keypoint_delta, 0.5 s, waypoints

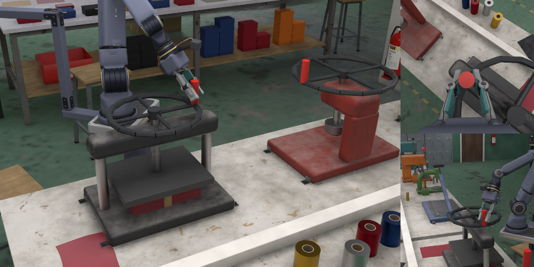R -11 583 1340, 54 81 -23, -39 0 -92, 23. Camera 934, 0 47 88, 100 -1 0

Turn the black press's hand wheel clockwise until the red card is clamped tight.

R503508404517479467515479481
